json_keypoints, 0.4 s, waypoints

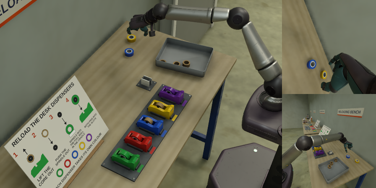R 788 7 137, 17 -36 -92, 93 37 3, 42, tips 14 8 124, 15 86 125, 7 44 74, -10 40 66, -22 39 59. Base. Camera -68 1479 1440, 34 -61 -72, -87 -49 0
{"arm": {"points": [767.1, 49.3, 247.5, 758.9, -4.9, 136.3, 816.7, 18.2, 138.2], "thumb": [14.4, 7.7, 124.1], "index": [15.0, 86.0, 125.4], "middle": [6.6, 43.9, 73.7], "ring": [-9.7, 40.4, 65.9], "little": [-21.6, 39.3, 59.1]}, "base": [0.0, 0.0, 0.000]}

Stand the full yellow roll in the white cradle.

{"arm": {"points": [843.6, -26.3, 148.2, 853.8, -100.9, 49.7, 906.7, -67.6, 49.8], "thumb": [14.5, 7.5, 124.1], "index": [15.0, 86.2, 125.4], "middle": [6.6, 43.9, 73.8], "ring": [-9.8, 40.4, 65.3], "little": [-21.1, 39.5, 58.9]}, "base": [-0.1, 0.2, 0.000]}
